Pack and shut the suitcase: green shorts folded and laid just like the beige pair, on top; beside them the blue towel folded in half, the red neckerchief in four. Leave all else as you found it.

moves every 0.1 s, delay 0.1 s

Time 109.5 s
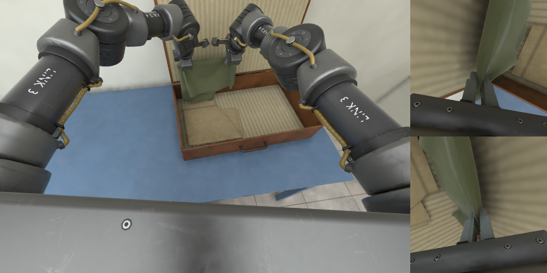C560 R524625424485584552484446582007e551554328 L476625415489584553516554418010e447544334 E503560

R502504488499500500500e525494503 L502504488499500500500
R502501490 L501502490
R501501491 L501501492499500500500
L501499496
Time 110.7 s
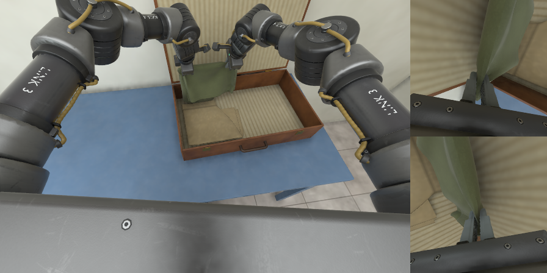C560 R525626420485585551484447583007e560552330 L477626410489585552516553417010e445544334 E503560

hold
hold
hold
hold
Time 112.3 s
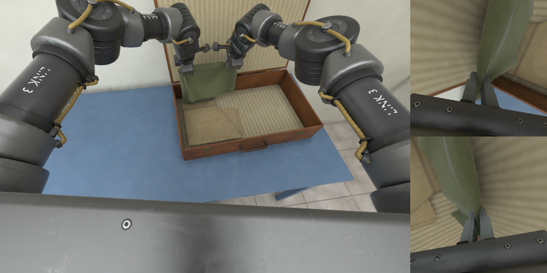C560 R524626420485585551484447583007e560552329 L477626410489585552516553417010e445544334 E503560

hold
hold
hold
hold
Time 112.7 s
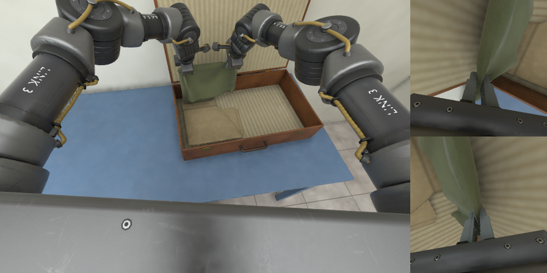C560 R524626420485585551484447583007e560552329 L477626410489585552516553417010e445544334 E503560

hold
hold
hold
hold
hold
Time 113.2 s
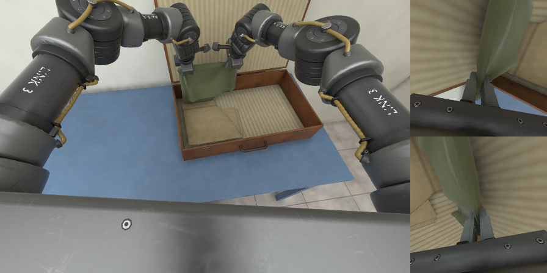C560 R524626420485585551484447583007e560552329 L477626410489585552516553417010e445544334 E503560

hold
hold
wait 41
R501499497499500500500 L500499497499500499500
R501500494498500500500 L501500494
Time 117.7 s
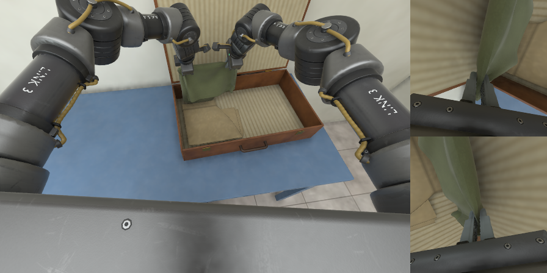C560 R524626420485585551484447583007e560552329 L477626410489585552516553417010e445544334 E503560

R502500490497500500500 L501500490497500499500
R503500486496500499500 L502500486496501499500
R504500484495500499500 L503500483495501499500
R504502482494500499500 L504502481494500499500
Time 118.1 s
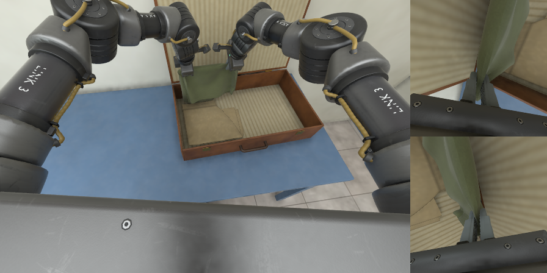C560 R525627415485587547483451586007e563550330 L478627406491587548517549414010e442542334 E503560

R504503481495500499500 L503504481494500499500
R504504482495500499500 L502505482495500499500
R504507483496500499500 L503507483496500499500
R503509483496500499500 L503509484496500499500
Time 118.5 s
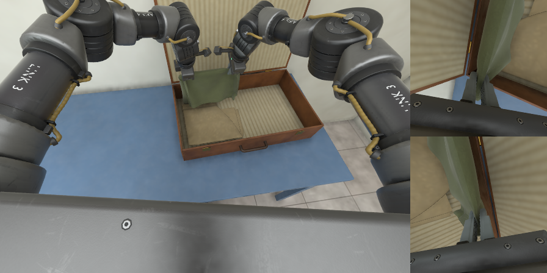C560 R527628408487591540482458589007e568548330 L479628399492591542518542411010e440542335 E503560

R503512485497500499500 L503513485496500500500
R502513488497500500500 L502514487
R502513488 L502513488499500500500e500503500
R502511488 L502511488499500500500
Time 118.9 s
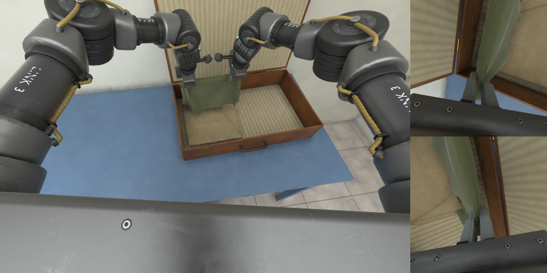C560 R528633403487592537482462590007e570550330 L481633394493592538518539409010e440544335 E503560

R503508486 L503507486
R503504484 L503504484
R504502482 L503503482
R503502481e515496499 L503503481
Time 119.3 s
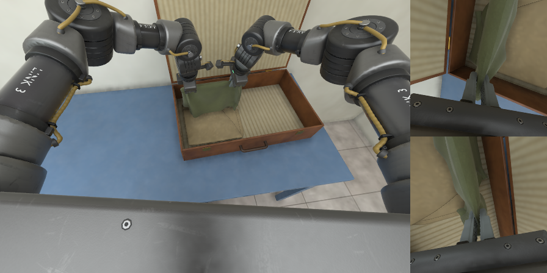C560 R529636398487592536482462591007e576551329 L482636388493593537518538409010e440545335 E503560

R503503481499500500500 L503503481
R504503482 L503503482
R504505482 L503504483
R504505483 L503505483
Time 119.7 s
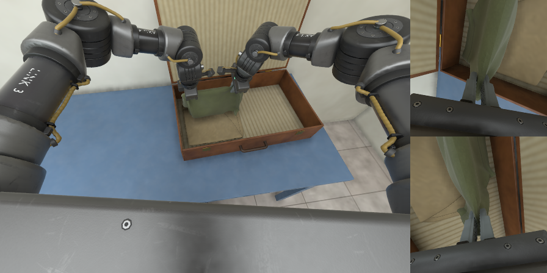C560 R531638390487593535482463591007e584551328 L483638380493593537518538409010e438546335 E503560

R503507483 L503507483
R503507485 L503508484
R502507486 L502508486
R502506488 L502507488
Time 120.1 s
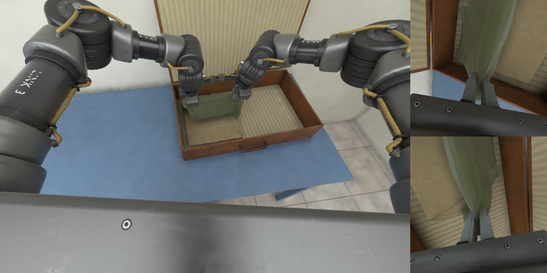C560 R532641383487593535482463591007e588552327 L484641374493593537518538409010e438548335 E503560

R502506490 L501505490
R501504493 L501504493
R501502496
hold
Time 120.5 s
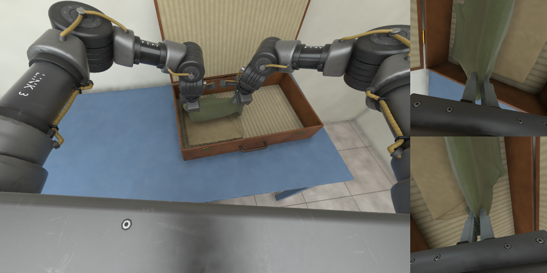C560 R533643380487593535482463591007e590554327 L485644370493593537518538409010e438549335 E503560

hold
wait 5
R500501498 L500501498
R500504496 L501504495499500500500
R501508493 L502507492
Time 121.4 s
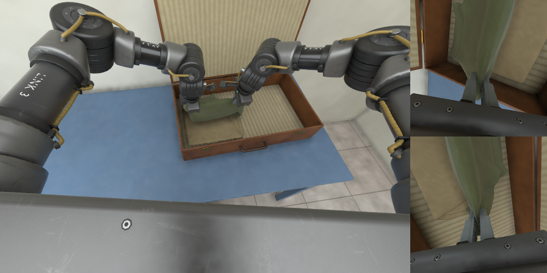C560 R533644379487593535482463591007e590554327 L485644369493593537518537409010e438550335 E503560

R502510491499500500500 L502509490499500499500
R503512489 L502512489
R503513488499501499500 L502514488499500500500
R502515487498501499500 L503514487498500500500
